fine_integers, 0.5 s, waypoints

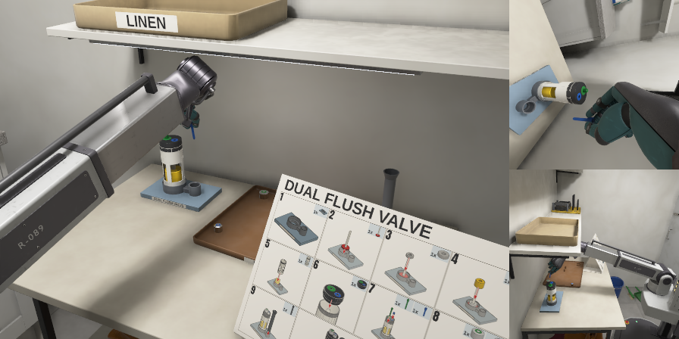R 745 343 217, 60 24 -76, -38 92 -2, 4, tips 15 36 122, 24 56 122, 6 54 123, -8 29 69, -17 31 62. Base. Camera 119 -657 661, 57 69 -44, 76 -65 -1
74461,34334,21706,-4838,23928,1571,382,1509,3635,12183,2360,5624,12154,565,5410,12272,-760,2939,6859,-1708,3077,6156,0,0,0

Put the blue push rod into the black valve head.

73056,39444,23359,-8369,23193,3033,0,1596,4101,12022,2321,5481,12145,635,5240,12179,-793,2948,6757,-1642,3103,6272,-7,6,0
